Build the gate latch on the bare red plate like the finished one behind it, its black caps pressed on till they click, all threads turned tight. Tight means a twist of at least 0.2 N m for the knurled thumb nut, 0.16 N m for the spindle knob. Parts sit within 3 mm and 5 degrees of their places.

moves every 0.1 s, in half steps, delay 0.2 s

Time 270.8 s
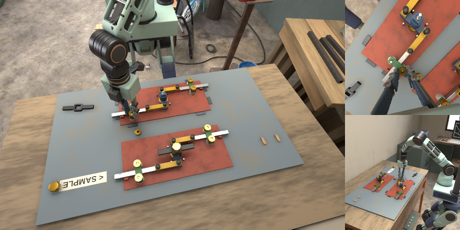C558 R463637336500600499589499455023e503517397

hold
R500498498500462500510
R498498498500424500507
R498500500500398500500
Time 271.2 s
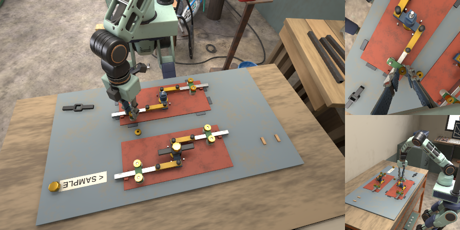C558 R463637336500600499592500461025e503517397

R500502502500384500500
R500500502500378500500
R500500502500380500500
R500500500500380500500
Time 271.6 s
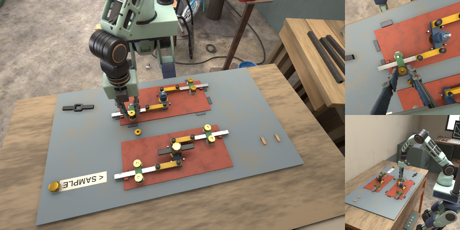C558 R463637335500600499591500541030e494512397

R498500500500380500500
R498500500500380500500
R500500500500380500500
R500500498500380500500
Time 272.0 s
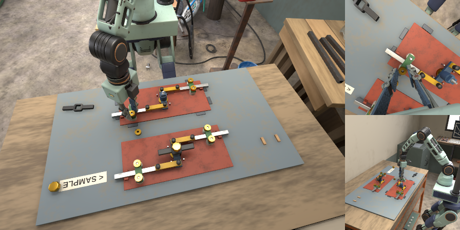C558 R463637335500600499525501597030e485508398

R500500498500380500500
R500500500500380500500
R500500500500380500500
R502500500500380500500
